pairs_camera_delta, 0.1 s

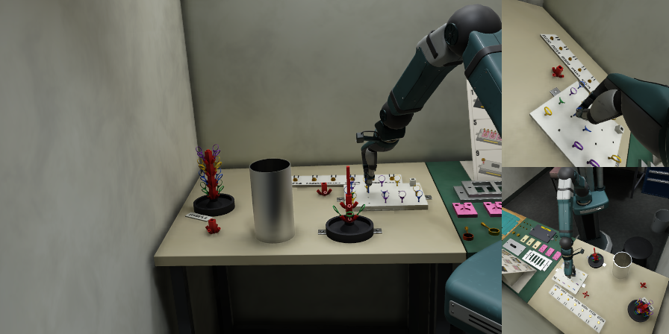R 320 34 1563, -3 96 29, -11 -30 95, 0, tips 15 40 124, 17 50 125, 6 44 72. Base. Camera 653, -8 -94 -34

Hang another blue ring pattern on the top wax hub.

position x=-11 y=-30 z=-24 rotation rx=-2.3 ry=-2.5 rz=-3.6 thumb thumb_x=+0 thumb_y=+5 thumb_z=-2 index index_x=+1 index_y=-5 index_z=-1 middle middle_x=+0 middle_y=+0 middle_z=-3 | base forward=+0 left=+0 turn_left=+0.0
